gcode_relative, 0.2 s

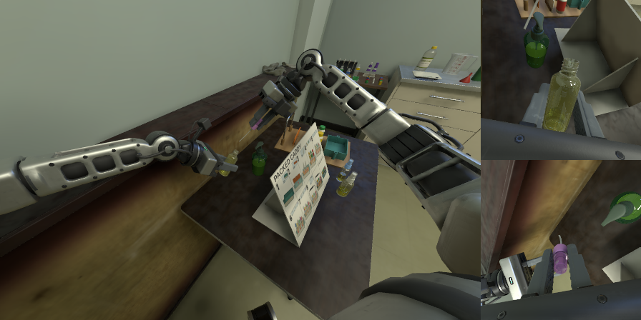R 542 -228 272, 20 58 -79, 2 -81 -59, 19. L 480 -118 183, 13 -77 -62, -98 -21 6, 32. Base. Head -19 41. Camera 120 -28 526, 71 -25 -66, -33 -95 0

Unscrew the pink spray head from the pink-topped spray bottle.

T1 G91 G1 X24.6 Y-24.0 Z-29.7 A3.0 B6.0 C-8.9 S0.2
T2 G91 G1 X13.9 Y-24.5 Z-26.6 A0.8 B0.8 C6.8 S0.5
